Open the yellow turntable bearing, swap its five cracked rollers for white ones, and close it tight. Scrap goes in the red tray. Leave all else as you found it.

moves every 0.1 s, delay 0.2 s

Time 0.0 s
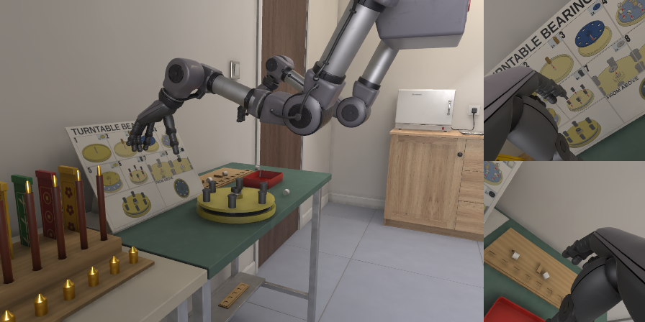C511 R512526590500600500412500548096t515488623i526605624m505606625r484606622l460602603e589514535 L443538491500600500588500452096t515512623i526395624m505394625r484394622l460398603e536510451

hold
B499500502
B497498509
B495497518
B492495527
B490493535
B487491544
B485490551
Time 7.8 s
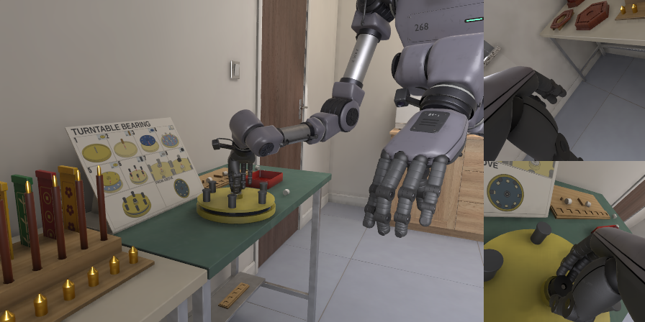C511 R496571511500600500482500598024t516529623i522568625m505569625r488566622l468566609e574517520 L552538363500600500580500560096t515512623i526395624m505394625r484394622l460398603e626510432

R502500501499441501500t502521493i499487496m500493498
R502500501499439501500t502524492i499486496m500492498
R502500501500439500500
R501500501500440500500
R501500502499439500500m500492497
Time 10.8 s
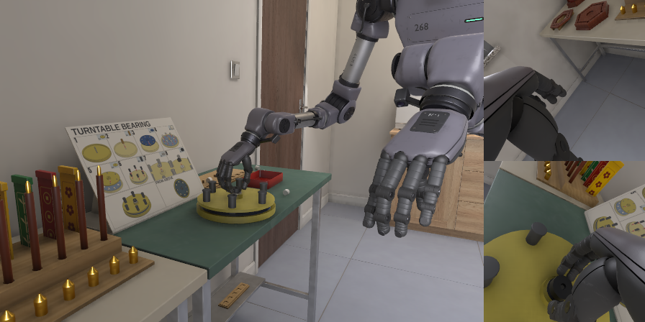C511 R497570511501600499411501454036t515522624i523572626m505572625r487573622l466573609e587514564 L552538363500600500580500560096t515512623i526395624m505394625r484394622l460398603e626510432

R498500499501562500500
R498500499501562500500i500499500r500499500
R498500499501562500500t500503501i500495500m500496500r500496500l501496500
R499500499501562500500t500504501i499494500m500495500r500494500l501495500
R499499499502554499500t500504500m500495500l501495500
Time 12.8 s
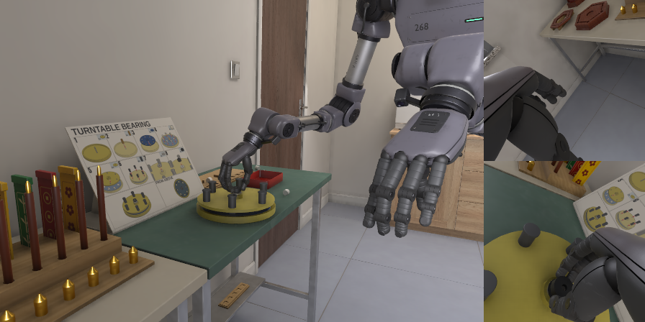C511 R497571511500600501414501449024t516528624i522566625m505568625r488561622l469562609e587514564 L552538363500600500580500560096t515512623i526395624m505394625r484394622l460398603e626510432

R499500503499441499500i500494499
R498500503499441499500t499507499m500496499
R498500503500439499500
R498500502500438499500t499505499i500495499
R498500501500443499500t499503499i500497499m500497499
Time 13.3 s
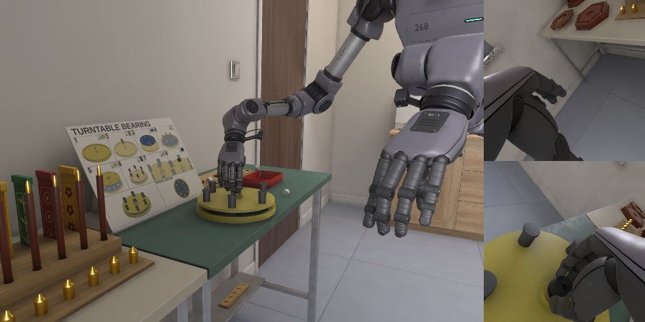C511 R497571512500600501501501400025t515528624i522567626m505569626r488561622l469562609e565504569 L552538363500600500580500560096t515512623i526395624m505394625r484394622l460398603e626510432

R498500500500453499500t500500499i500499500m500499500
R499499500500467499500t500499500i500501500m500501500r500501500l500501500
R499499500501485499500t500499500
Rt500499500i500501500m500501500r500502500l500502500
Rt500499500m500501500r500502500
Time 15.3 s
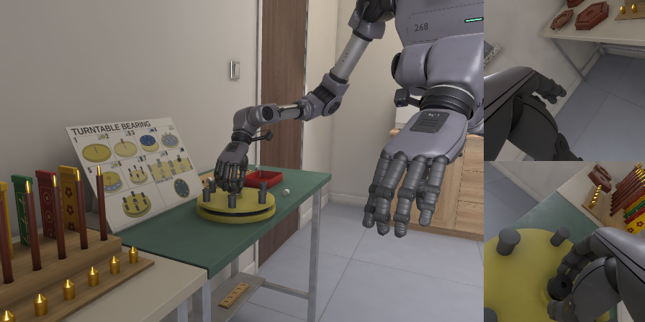C511 R497571512501600501445502417036t515522624i523573625m505572625r487573622l466573609e577508572 L552538363500600500580500560096t515512623i526395624m505394625r484394622l460398603e626510432

R500500498501560501500
R498500498501561501500
R498500498501561501500
R498500498501561501500
R498500499501561500500t500501500i500499500m500498500r500497500l501498500
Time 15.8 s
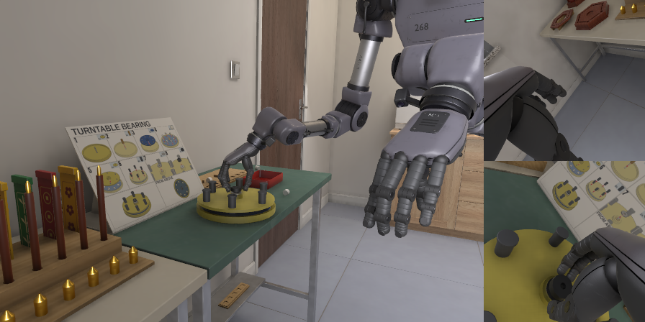C511 R496570511501600499400501509036t515522624i523573625m505572625r487573622l466573609e592519549 L552538363500600500580500560096t515512623i526395624m505394625r484394622l460398603e626510432

R498499499501561500500t500504500i500496500m500495500r500494500l501495500
R498498500502557500500
R499499500502549500500t500503500i500496500m500496500r500496500l501496500
R500499500501530499500t500499500i500501500m500499500
R501500500501502499500t500503499i500499500m500498499r500497500l501497500
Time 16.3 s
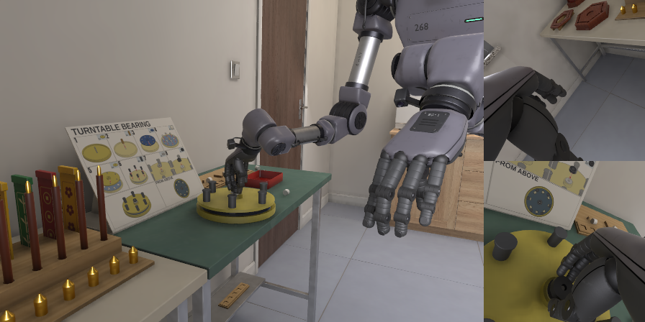C511 R495571511500600499461501592030t515525624i523570625m505569625r487568622l467569609e579518524 L552538363500600500580500560096t515512623i526395624m505394625r484394622l460398603e626510432

R502500499501475499500t501508498i500497499m500497498
R503501499500455500500m500497499
R502500500500444500500t500503500i500499500
R501500501500441500500i500498500
R501500501500439500500t499505499i500497499
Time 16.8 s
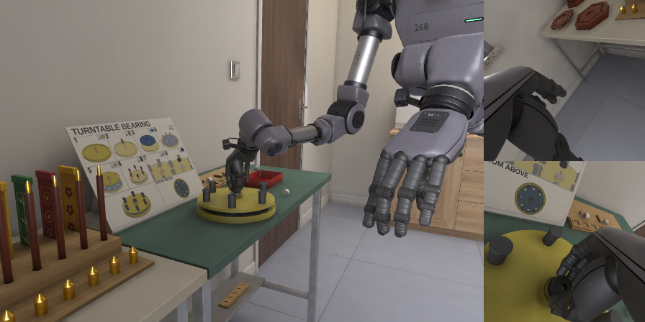C511 R496570510500600500453500588026t516528623i522568625m505569625r488564622l468565609e581519525 L552538363500600500580500560096t515512623i526395624m505394625r484394622l460398603e626510432

R502500501499439500500t499507498i500497499m500497499
R502500501499439500500t499509498i500497499m500497499
R501500502499439500500t499509498i500496500m500496499
R501500502499439500500i500495499
R500500502499442500500t500510498i500494499m500494499r500499500l500498500
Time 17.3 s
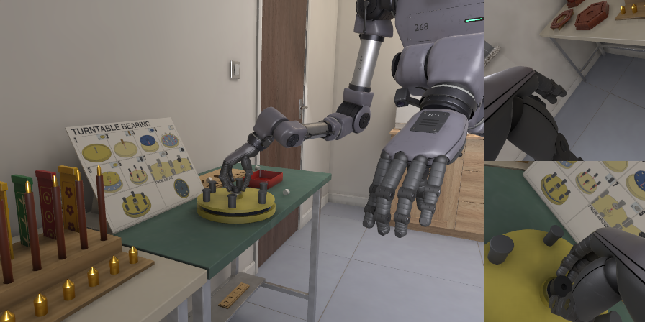C511 R496570511501600501400501500025t516528623i522568624m505569625r488564622l468565609e592519550 L552538363500600500580500560096t515512623i526395624m505394625r484394622l460398603e626510432

R500500502499441500500i500493499r500498500
R500500502499443499500t500511498
R499500503499442499500
R499500502499441499500
R498500502499440499500
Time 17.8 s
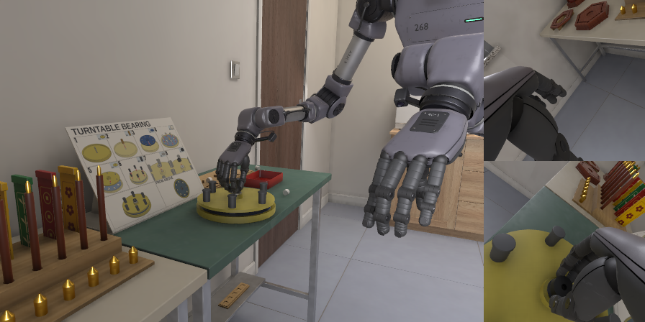C511 R497570511499600501453501412024t516528624i522567625m505568626r488563622l468564609e576507572 L552538363500600500580500560096t515512623i526395624m505394625r484394622l460398603e626510432

R498500501500440499500t499508497i500495498
R498500501500440499500t499505499i500497499m500496499
R498499500500449498500t500502500i500499500m500499500
R499499500501464498500t500500501i500500501m500501500
R500500500501492499500t500499500r500501500l500501500
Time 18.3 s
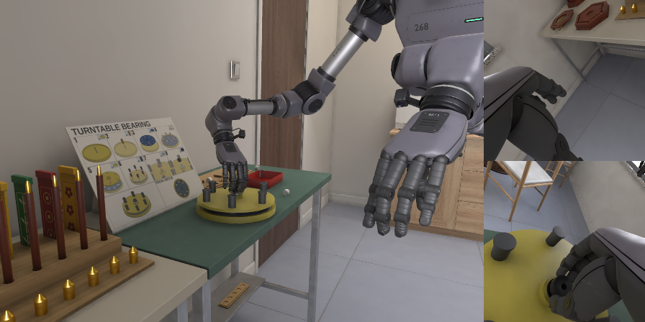C511 R496570512499600500554500416025t516528624i522568625m505569626r488562622l469563609e555504555 L552538363500600500580500560096t515512623i526395624m505394625r484394622l460398603e626510432

R501500500501520500500i500500499m500501500r500502500l500502500
R501501502501541500500t500499500i500501500r500502500
R501500501500554500500t500497500i500503500m500503500r500504500l499503500
R501500500499560500500t500496500i500504500m500504500r500504500l499504500
R502499499499561500500m500504499
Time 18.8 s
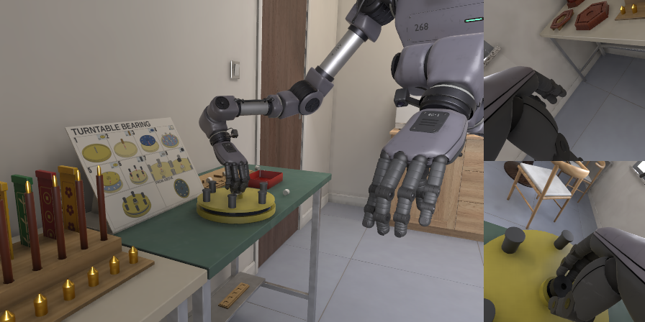C511 R496570512500600501554501416029t516526624i523570625m505571626r488564622l468565609e554504554 L552538363500600500580500560096t515512623i526395624m505394625r484394622l460398603e626510432

R502500498499560500500t500499500m500501500
R502499497499559501500t500499500i500499500m500499500r500503500l499503500
R501499497499557501500m500498500r500505500l499504500
R500500497499558501500
R499500497500559501500t500499500
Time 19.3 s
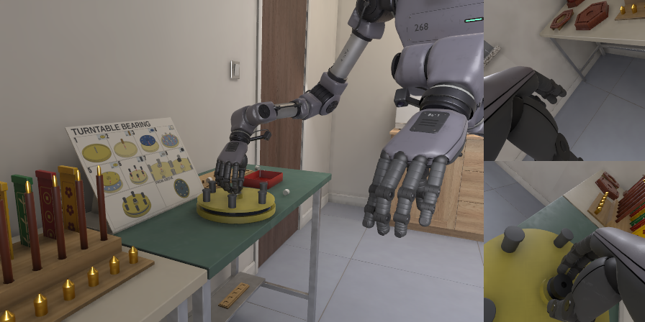C511 R497570512501600501452502412036t515523624i523573625m505574626r487568622l467569609e575507572 L552538363500600500580500560096t515512623i526395624m505394625r484394622l460398603e626510432

R500500497500561501500l500501500
R499500498501560501500
R498500498501562501500
R498500498501561501500
R498500499501562500500
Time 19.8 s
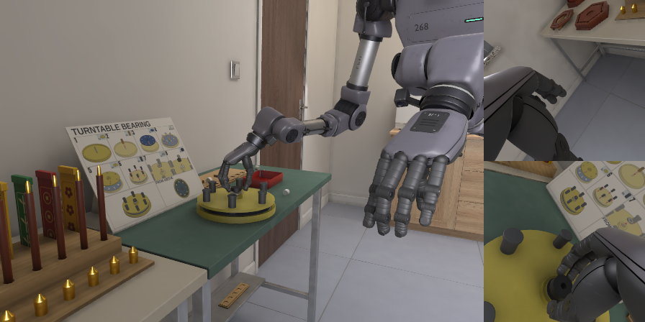C511 R497570511501600499400501500036t515522624i523572626m505573626r487573622l466573609e592519552 L552538363500600500580500560096t515512623i526395624m505394625r484394622l460398603e626510432

R498499499502562500500
R498499499502560500500t500501500i500498500m500498500r500498500l500499500
R499499499501552500500t500504500i500495500m500495500r500495500l501496500
R499499501501541500500t500505500i499495500m500494500r500494500l501495500
R500499501501525499500t500505500i500496500m500499499l501496500
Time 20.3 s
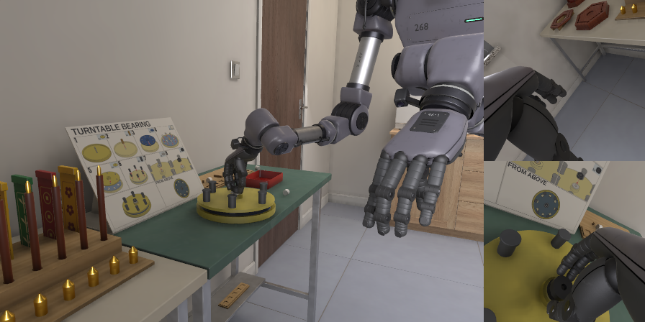C511 R496570511500600499454501589035t515522624i523572626m505573626r487572622l467573609e581519525 L552538363500600500580500560096t515512623i526395624m505394625r484394622l460398603e626510432

R500499500t500502499i500499499m500499499r500495500l501495500
Rt500506498i500497499m500498499
Rt501509497i500494498m500496499
hold
R501500500500490500500t500509498i499493499m500496499r500499500l500499500
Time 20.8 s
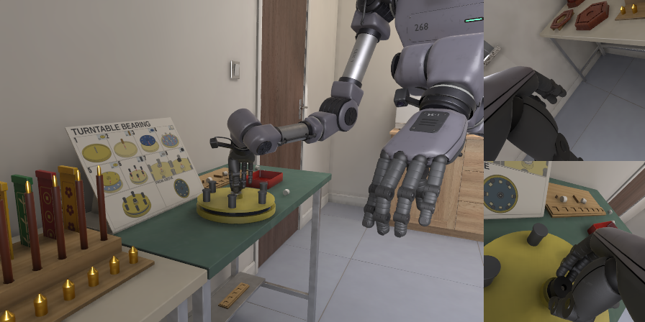C511 R495570511500600500492500600028t515526624i522568625m505570625r488565622l468566609e572516519 L552538363500600500580500560096t515512623i526395624m505394625r484394622l460398603e626510432

R501500500500476500500
R501500500500460500500m500495499l500499500
R502500500500448500500t500511498i499492498l500499500
R502500500500440500500
R502500501500438500500t501512497m500495499r500499500l500499500
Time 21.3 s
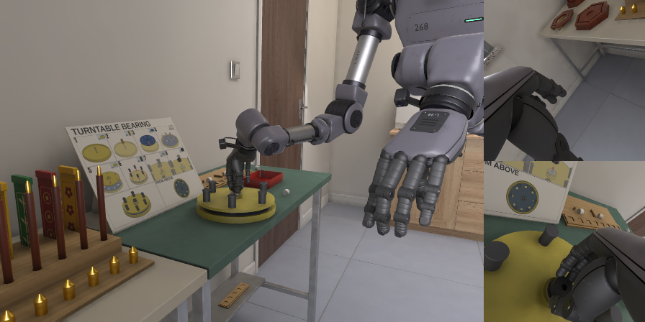C511 R495570511500600500461500592025t515528624i522567625m505569625r488563622l468564609e579518523 L552538363500600500580500560096t515512623i526395624m505394625r484394622l460398603e626510432

R502500501499439501500
R502500502499440501500t500510497i499493498l500499500
R502500502499439500500t500509498i500494499
R501500502500440500500m500496499
R501500503499439500500
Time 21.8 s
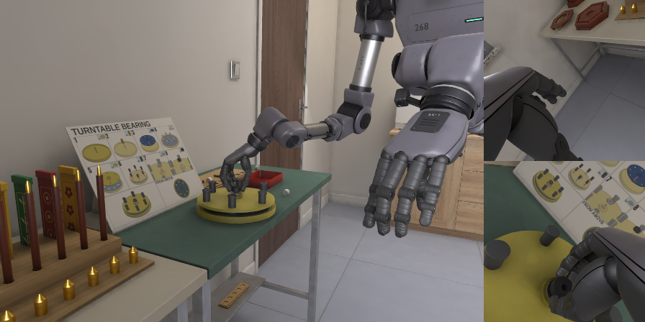C511 R496570511500600500400500508025t516528624i522566625m505568626r488562622l469563609e592519548 L552538363500600500580500560096t515512623i526395624m505394625r484394622l460398603e626510432

R501500503499441500500t499508498i500495498
R500500503499442499500t499507499i500495499m500497499
R499500503499442499500t499506499
R499500503499442499500t499507499
R498500502499440499500
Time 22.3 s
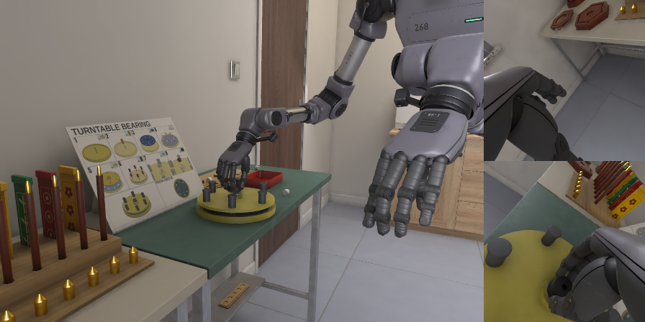C511 R497570511500600501446501416025t516527624i522567625m505568626r488562622l469562609e578508572 L552538363500600500580500560096t515512623i526395624m505394625r484394622l460398603e626510432

R498500502500439499500t499505498i500495498
R498500501500439500500t499503499i500496499m500497499
R498499501500445499500t500502500i500498500m500499500
R498499500500456499500t500500501i500500501m500500501
R499499500500480499500m500501500r500501500l500501500
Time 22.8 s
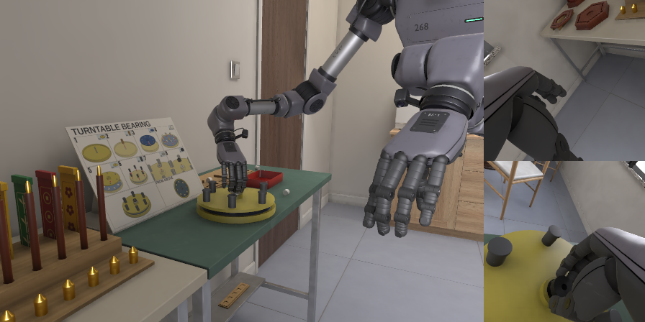C511 R496570512499600500547501412026t516527624i522568625m505569625r488562622l469562609e556504557 L552538363500600500580500560096t515512623i526395624m505394625r484394622l460398603e626510432

R501500501501509499500t500499500i500500499
R501501502501534500500t500499499m500501499r500502500l500502500
R501501501501550500500t500498500i500501500m500502500r500502500l500502500
R501500500500558500500t500495500i500505500m500505500r500505500l499505500
R501499499499560500500r499508500l498508500
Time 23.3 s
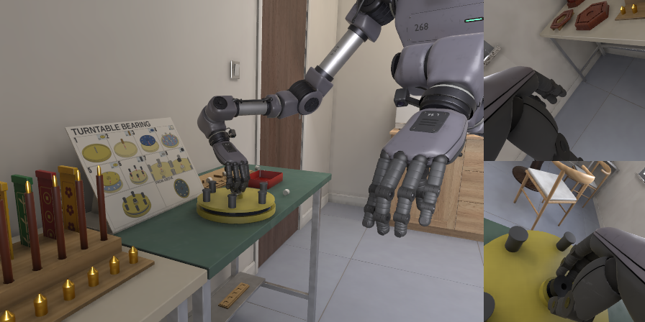C511 R496570512500600500566500425028t516526625i522569626m505570626r488563622l469563609e553504552 L552538363500600500580500560096t515512623i526395624m505394625r484394622l460398603e626510432

R502499498499561500500m500502500r499508500l498508500
R502500497499560501500t499499500i500500499m500499500l499505500
R501500497499559501500i500498500m500498500
R501499497499558502500
R500499497499558502500
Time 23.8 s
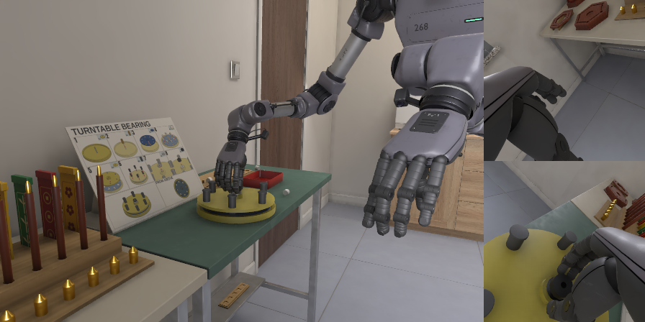C511 R496570512501600502460502408038t516521624i523574625m505574626r487572622l467573609e573506572 L552538363500600500580500560096t515512623i526395624m505394625r484394622l460398603e626510432

R500500497500559501500
R499500498500561501500
R498500498501561501500
R498500498501561501500
R498499498501561501500
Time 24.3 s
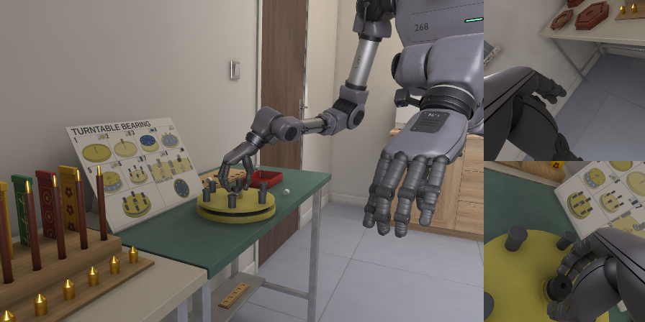C511 R497570511501600499400501491036t515521625i523572626m505573626r487573622l466573609e592518554 L552538363500600500580500560096t515512623i526395624m505394625r484394622l460398603e626510432

R499499499501561500500t500504500i500496500m500496500r500496500l501497500
R498499499501561500500t500506500i499494500m500494500r501494500l501495500
R498499499501557500500m500494500l501495500
R499499500502545500500t500504499i500497499m500499499
R501500500501525499500t501507498i500496498m500497498r500495500l501495500
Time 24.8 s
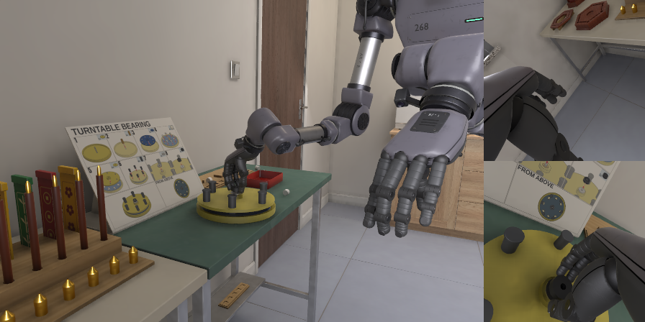C511 R496570511500600499447501585030t515524625i522569626m505570626r487569622l467570609e583519527 L552538363500600500580500560096t515512623i526395624m505394625r484394622l460398603e626510432

R501500500501497499500t502512497i500495498m500497498
R501500500500471499500t501507498i500496499m500497499
R502500500500453500500t501507498i500495499m500496499
R502499500500443501500t500508498i500494499
R502499501500439501500t500510498i499493499
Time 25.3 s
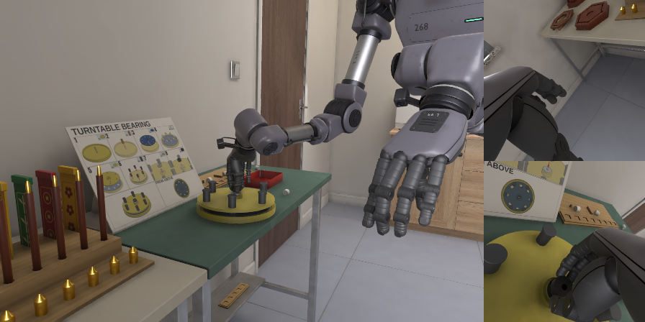C511 R495570511500600500474500597025t515528624i522567625m505569625r488563622l468564609e578518522 L552538363500600500580500560096t515512623i526395624m505394625r484394622l460398603e626510432

R502499501500438500500t500511497i499492498m500496499
R501500501500438500500
R501500502499439500500
R501499502499438500500t499511497
R501499502499441500500
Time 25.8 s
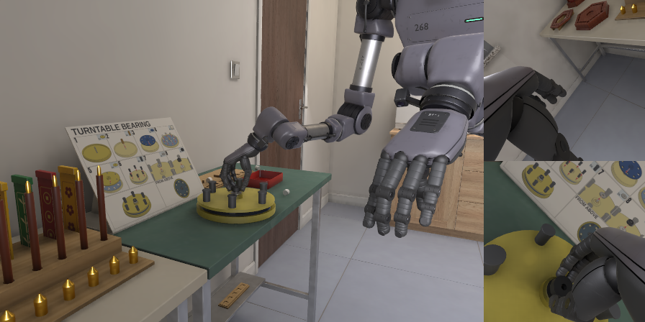C511 R496570511501600501402501517025t516528624i522567625m505569625r488563622l468564609e592520545 L552538363500600500580500560096t515512623i526395624m505394625r484394622l460398603e626510432

R500499502499442500500
R500500503499442500500
R499499503499441499500
R499499503499441499500
R498499502499440499500
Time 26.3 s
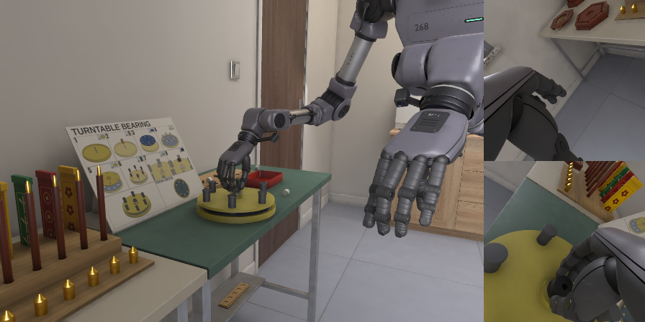C511 R497570511500600501438501422024t515528624i522567625m505569625r488563622l468564609e580509571 L552538363500600500580500560096t515512623i526395624m505394625r484394622l460398603e626510432

R498499502499440499500
R497499501500440499500
R498499500500443499500t500507498i500495499m500497499
R498499500500452499500t500501500i500499500m500499500
R499499500500465499500t500499500i500501500m500501500
